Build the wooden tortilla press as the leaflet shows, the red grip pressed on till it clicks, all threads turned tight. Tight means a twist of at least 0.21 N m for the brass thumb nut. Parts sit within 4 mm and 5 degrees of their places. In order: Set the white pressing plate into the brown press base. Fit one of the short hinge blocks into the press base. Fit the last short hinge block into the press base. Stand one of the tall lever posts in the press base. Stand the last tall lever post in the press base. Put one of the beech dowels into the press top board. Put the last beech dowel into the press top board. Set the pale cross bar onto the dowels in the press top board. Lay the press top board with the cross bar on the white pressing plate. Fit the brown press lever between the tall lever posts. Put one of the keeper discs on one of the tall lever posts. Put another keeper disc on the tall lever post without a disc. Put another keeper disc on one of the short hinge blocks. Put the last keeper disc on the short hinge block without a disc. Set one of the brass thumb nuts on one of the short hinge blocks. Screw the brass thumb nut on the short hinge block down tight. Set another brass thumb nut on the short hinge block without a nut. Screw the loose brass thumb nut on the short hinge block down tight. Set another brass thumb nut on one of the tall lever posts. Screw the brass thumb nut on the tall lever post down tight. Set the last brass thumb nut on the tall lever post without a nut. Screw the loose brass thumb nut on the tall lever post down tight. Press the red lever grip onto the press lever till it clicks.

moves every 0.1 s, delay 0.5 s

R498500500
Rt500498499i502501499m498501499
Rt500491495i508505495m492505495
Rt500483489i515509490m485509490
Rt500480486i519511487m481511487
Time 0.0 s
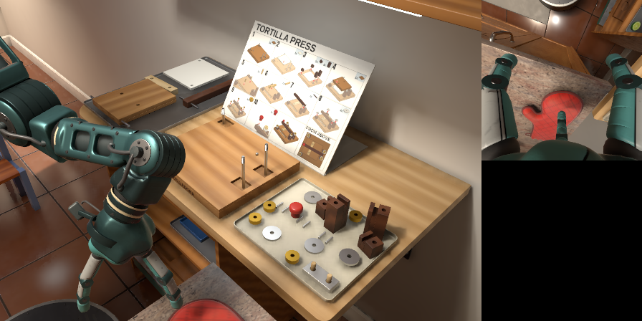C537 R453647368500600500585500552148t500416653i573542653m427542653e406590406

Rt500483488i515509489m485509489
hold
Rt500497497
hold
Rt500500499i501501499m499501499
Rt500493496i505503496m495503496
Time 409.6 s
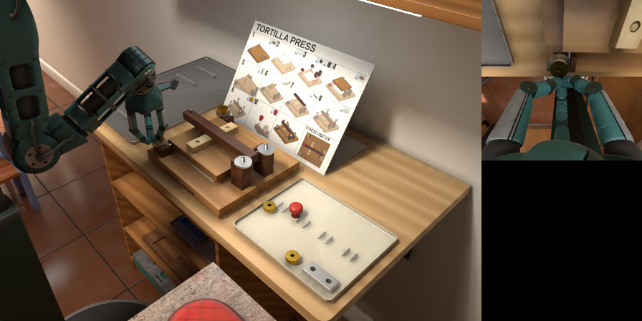C537 R438656486501600500521500402001t500492652i508505653m492504653e392623428

R514503510
R516502505
R516502500
R516501498
R516501495
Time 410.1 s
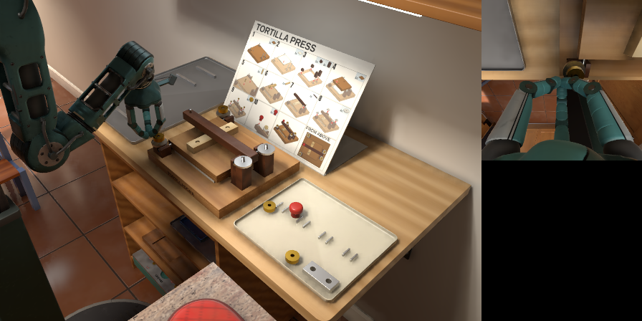C537 R437656494500600500521500402000t500491652i505503651m492505654e395624429

R516501491m500500499
R513501485m499500500
R508502481
R502503479
R496503481
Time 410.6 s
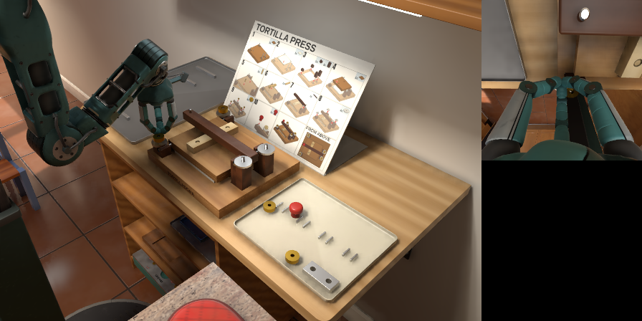C537 R444657497500600500521501402001t500491652i507504652m493504653e400624434

R492502483m499501501
R491502484
R489502485
R484503486
R478503489
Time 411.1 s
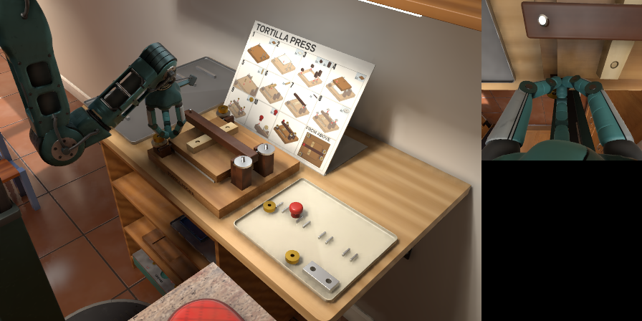C537 R450657491500600501521501402000t500491652i508505653m494503652e400624435

R476502495
R483501501
hold
R499502503t500499501
hold
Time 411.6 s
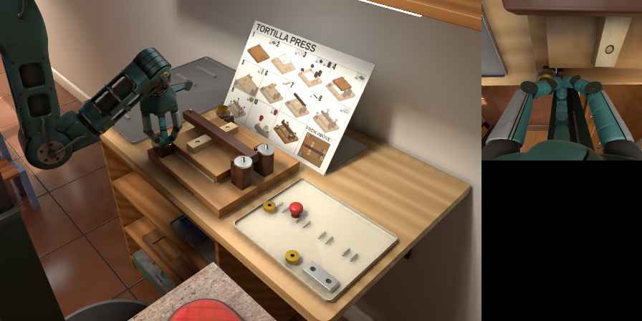C537 R447657485501600500520500402000t500494651i508505653m492505653e395624431

R501501501t500498501
hold
R500502502
R497502506t500499500
R493501509
